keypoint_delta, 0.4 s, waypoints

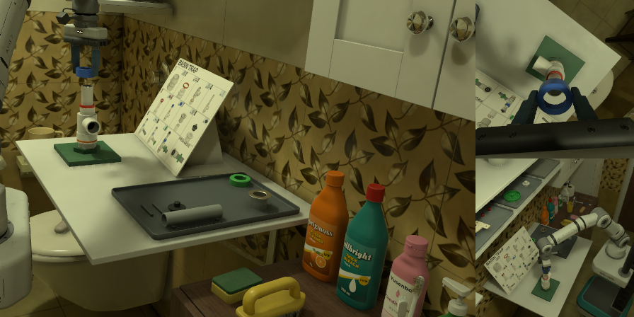R -401 273 1481, 0 100 0, -94 0 35, 51. Base. Camera 525, 3 31 95, 100 -9 0

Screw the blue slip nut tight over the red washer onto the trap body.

R504538507489500503509500496 B500500500
